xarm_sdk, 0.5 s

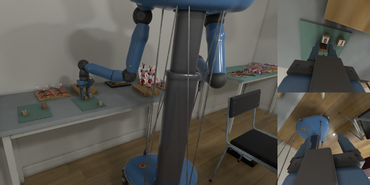R 219 -216 93, 0 0 -100, 0 -100 0, 94. L 181 583 31, 0 0 -100, 58 -82 0, 32. Base. Camera -1047 325 512, 94 -10 -34, -8 -100 6
right.set_servo_cartesian([219.5, -215.6, 92.8, -179.9, -0.1, 0.0])
right.set_gripper_position(850)
left.set_servo_cartesian([181.4, 582.9, 30.6, 179.7, 0.0, 35.4])
left.set_gripper_position(289)
base.move(0.0, 0.0, 0.0)

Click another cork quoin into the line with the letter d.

right.set_servo_cartesian([219.4, -215.5, 92.8, -179.9, -0.1, 0.0])
left.set_servo_cartesian([181.4, 582.9, 30.4, 179.7, 0.0, 35.3])
left.set_gripper_position(126)
base.move(0.1, -0.1, 0.0)
